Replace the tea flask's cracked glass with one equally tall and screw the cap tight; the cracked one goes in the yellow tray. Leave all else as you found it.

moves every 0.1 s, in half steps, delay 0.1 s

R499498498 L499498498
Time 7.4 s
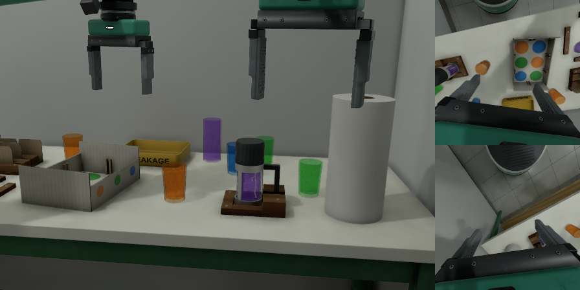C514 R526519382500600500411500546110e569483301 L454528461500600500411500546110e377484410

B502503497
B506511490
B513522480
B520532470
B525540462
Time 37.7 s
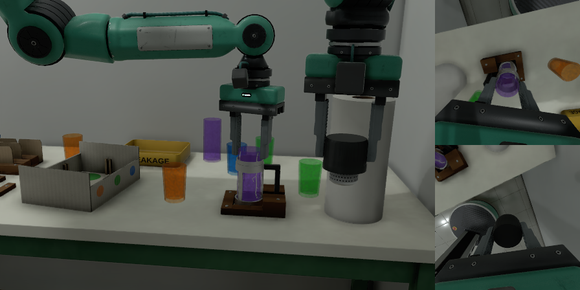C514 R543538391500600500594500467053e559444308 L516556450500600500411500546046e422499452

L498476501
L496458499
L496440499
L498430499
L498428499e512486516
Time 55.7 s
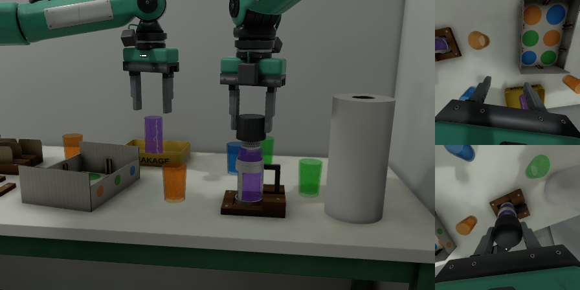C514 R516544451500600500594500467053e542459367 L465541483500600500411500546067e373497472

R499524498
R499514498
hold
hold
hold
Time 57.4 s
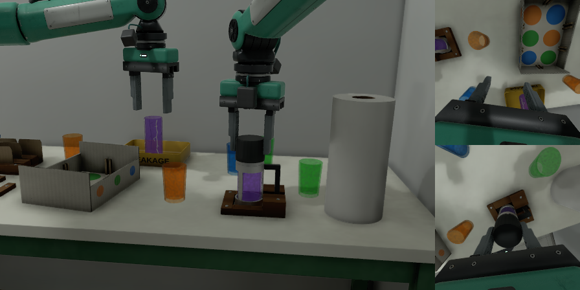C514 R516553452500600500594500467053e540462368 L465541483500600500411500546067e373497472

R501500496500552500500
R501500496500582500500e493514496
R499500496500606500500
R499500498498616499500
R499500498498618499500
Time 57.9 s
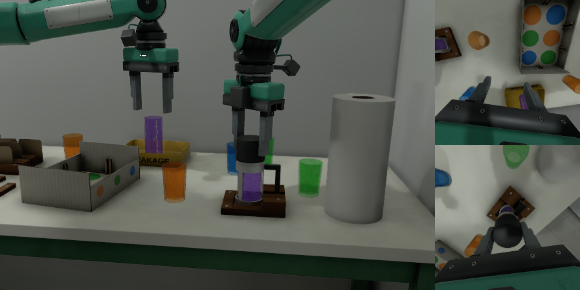C514 R516553452500600501562501421053e539465366 L465541483500600500411500546067e373497472

R499500498498618499500
R499500496500618500500e486526492
R499500496500618500500
R499500498500618500500
R499500498498618499500
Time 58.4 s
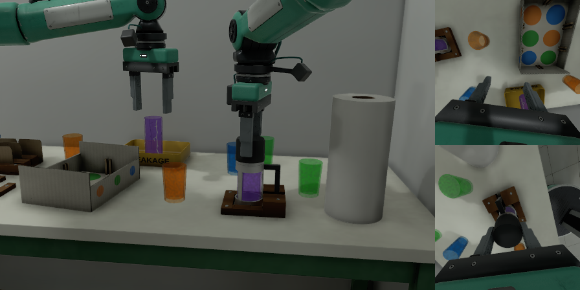C514 R516553452500600501448501414053e534475362 L465541483500600500411500546067e373497472

R499500498498618499500
R499500498500618500500e476526496
R499500498500618500500
R499500498499618502500
R499500498499618502500
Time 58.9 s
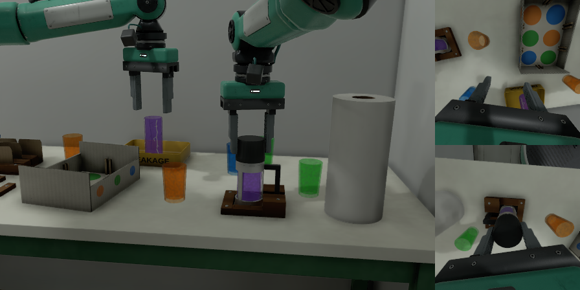C514 R516553452501600500400501508053e527483360 L465541483500600500411500546067e373497472

R499500498500618500500
R499500498500618500500e467528499
R498500499500618500500
R499500498500618500500
R499500498502618501500
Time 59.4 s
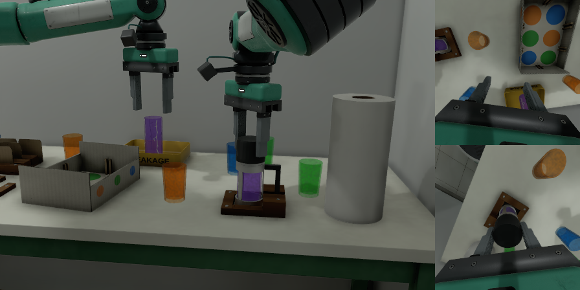C514 R516553452500600500462500592053e517491358 L465541483500600500411500546067e373497472

R497500497502618501500e458526501
R499500498500616500500
R498500499500618500500
R498500499502618501500e450524507
R499500498500614500500
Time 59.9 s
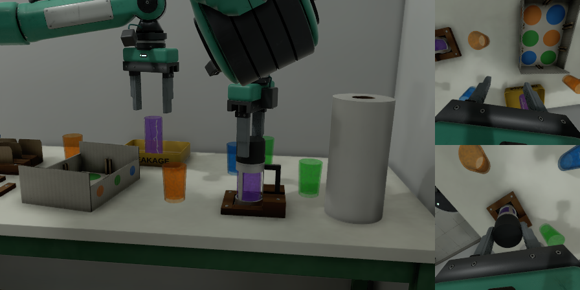C514 R516553452500600500565500576053e505498359 L465541483500600500411500546067e373497472

R499500498500592500500
R499500498501564498514
R499500498500532500500
hold
hold
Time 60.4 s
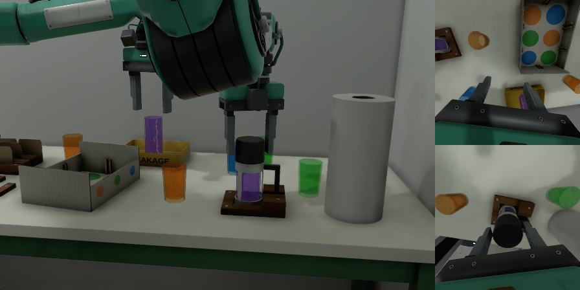C514 R516554452500600500597500524067e497501360 L465541483500600500411500546067e373497472

R501498498501496498500
R499498498501476498500e519492499
R499496498502450501500
R501496498501418502500
R503496497500394500500
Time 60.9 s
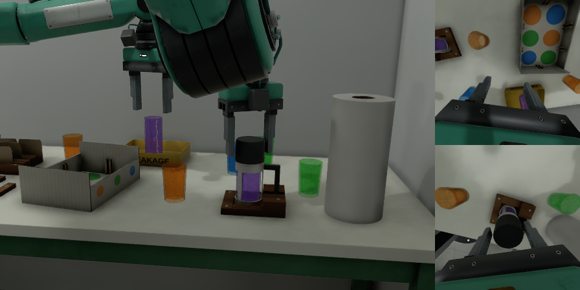C514 R516553452500600500587500549067e503499359 L465541483500600500411500546067e373497472

R501496496500384500500e554474498
R501498498500382500500
R501498498501382502500
R499498498499382502500e549470503
R501498496500382500500
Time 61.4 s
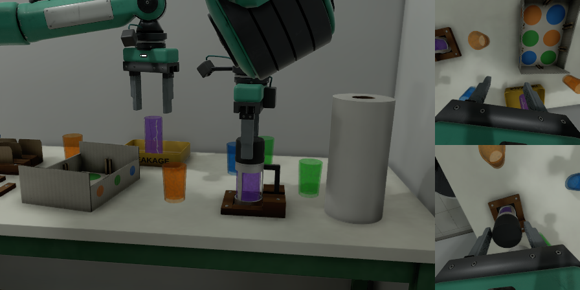C514 R516553452500600500498500600067e516492358 L465541483500600500411500546067e373497472

R501496498500382500500
R499498498499382502500
R499498498499384502500
R501498496499382502500e535464510
R501496498499382502500
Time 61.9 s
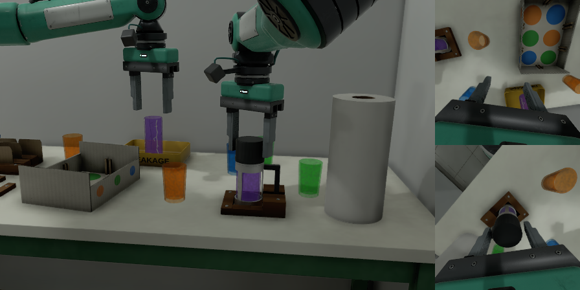C514 R516553452500600500410500544067e526484360 L465541483500600500411500546067e373497472

R501498498500382500500
R499498498502382501500
R499498498502382501500e526466511
R501496496500380500500
R501498498500380500500
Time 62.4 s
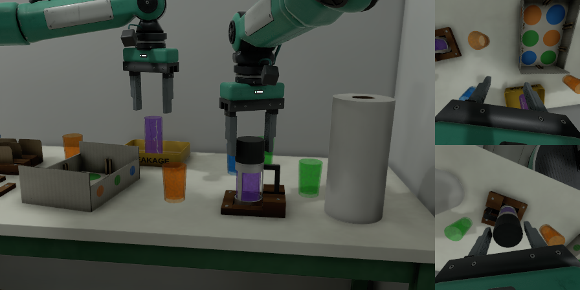C514 R516553452500600501420501440067e533475362 L465541483500600500411500546067e373497472

R499498498500382500500
R499498498500382500500
R501498498500382500500
R501498496500382500500e514470516
R499496498500384500500
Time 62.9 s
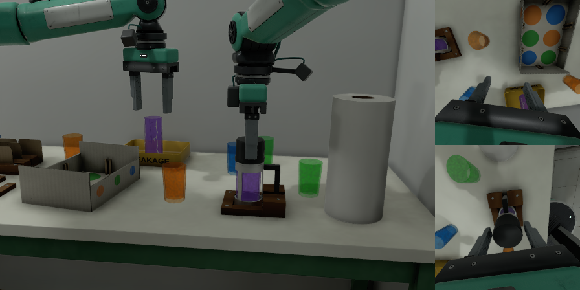C514 R516553452500600500518500402067e537468365 L465541483500600500411500546067e373497472

R499496498499382502500
R499498498499386502500
R501498498502408501500
R499498498500438500492
R499498498500468500500
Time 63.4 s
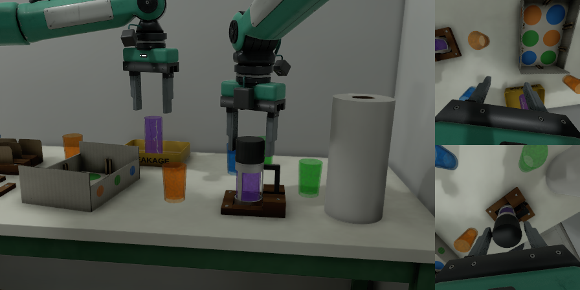C514 R516553452500600500591500458063e539463368 L465541483500600500411500546067e373497472

R501498498500488500492
hold
R501498496500500500492
hold
R499498498500500500492
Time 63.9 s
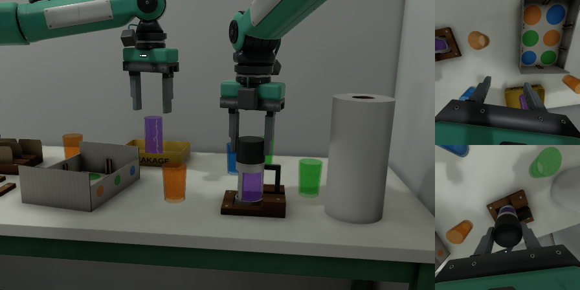C514 R516553452500600500595500467053e539463368 L465541483500600500411500546067e373497472

hold
hold
R499498496500526500500e499500502
R499500496500554500500
R499500498500582500500
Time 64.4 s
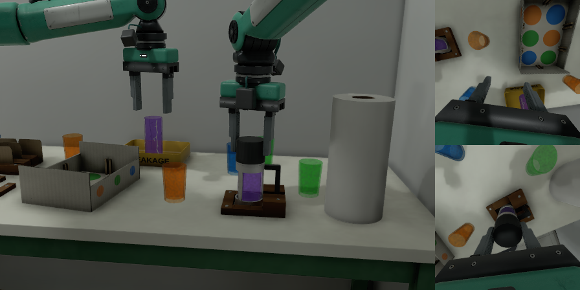C514 R516553452500600500587500450052e539463368 L465541483500600500411500546067e373497472

R499500498500604500500
R499500498500616500500
R499500498500618500500
R499500496500620500500e486524492
R499500498500618500500
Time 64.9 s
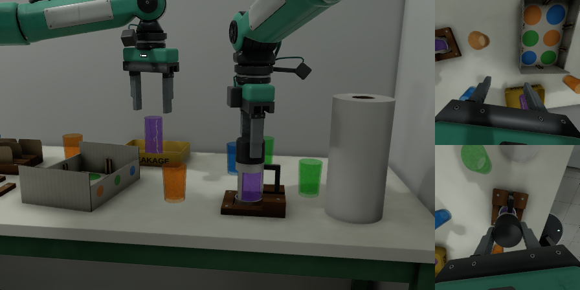C514 R516553452500600500501500400052e536470365 L465541483500600500411500546067e373497472

R499500498500618500500
R499500498500618500500
R499500498500620500500
R499500498498618499500e478526496
R499500498498618499500
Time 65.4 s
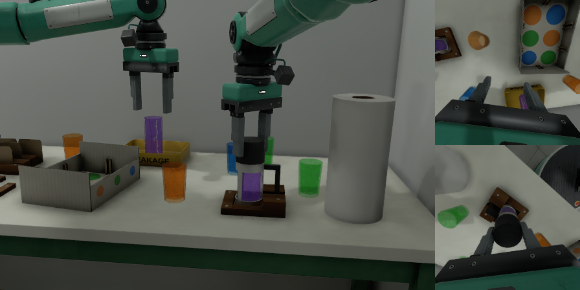C514 R516553452500600501411500454052e531478361 L465541483500600500411500546067e373497472

R499500498500618500500
R499500498500620500500
R499500498500618500500
R499500498500618500500e469528498
R499500498500618500500
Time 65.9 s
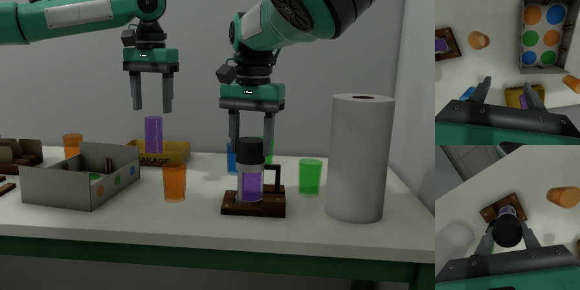C514 R516554452500600501419500559052e524486359 L465541483500600500411500546067e373497472

R499500498500618500500
R497500497500618500500e462526502
R499500498499618502500
R499500498499618502500
R497500497500618500500
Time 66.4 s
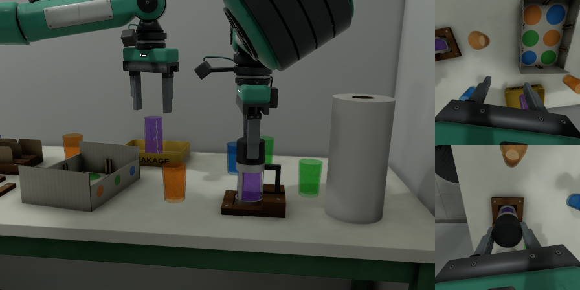C514 R516554452500600501515499599052e513494358 L465541483500600500411500546067e373497472

R497500497500618500500e454524508
R499500498499618502500
R499500498500612500500
R499500498500592500500
R499500498500564500515e475508510
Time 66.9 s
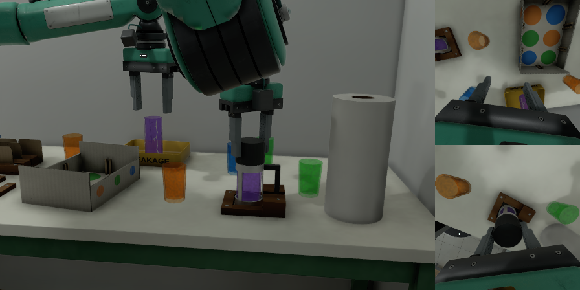C514 R516554452500600500592500539052e500500359 L465541483500600500411500546067e373497472

R499500498500534500500
hold
hold
R499498498500494500500
R499498498500474500500
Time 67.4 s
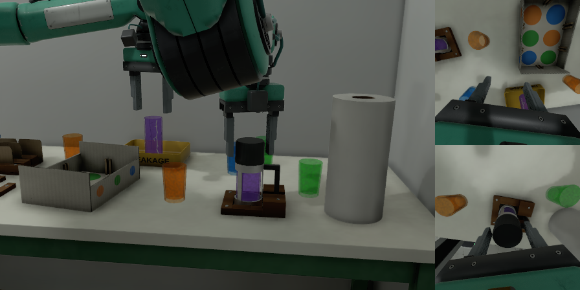C514 R516554452500600500597500526067e499500359 L465541483500600500411500546067e373497472

R501498498502450501500
R502496499502424501500
R501496496500404500500e551478497
R499498498499396502500
R501498498499394502500
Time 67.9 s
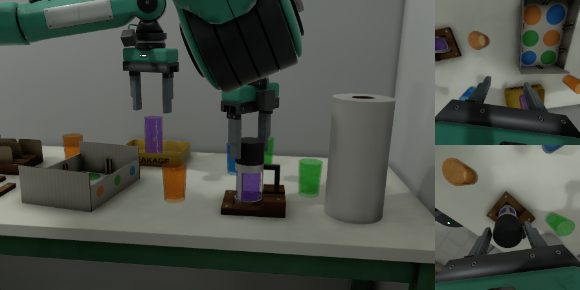C514 R516554452500600500555500583067e508497358 L465541483500600500411500546067e373497472

R501498496500394500500
R501498496500394500500e545472502
R501498496499394502500
R501496498499392502500
R501498498501392502500
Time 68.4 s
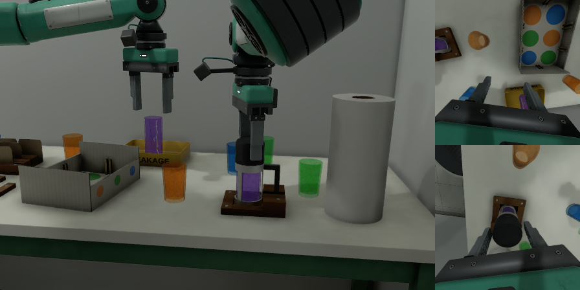C514 R516554452500600500460500592067e519490358 L465541483500600500411500546067e373497472

R499498498502392501500
R499498498500394500500e533468509
R501498498500394500500
R501496498500394500500
R499498498499398502500
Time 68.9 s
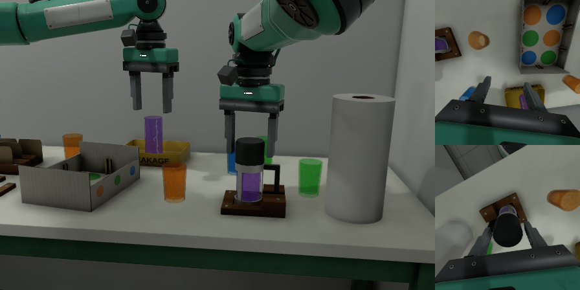C514 R516554452500600500401500517067e527482360 L465541483500600500411500546067e373497472

R501498498499414502500
R501498496500438500492
R499498496500468500500
R499498498500490500492
R499498498500498500492
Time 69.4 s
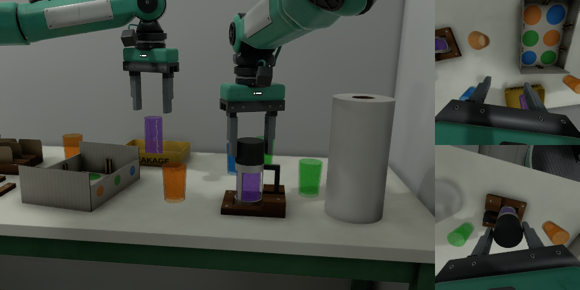C514 R516554452500600500405500469056e530479361 L465541483500600500411500546067e373497472

R501498498502500501492
hold
R499498498500502500492
hold
hold
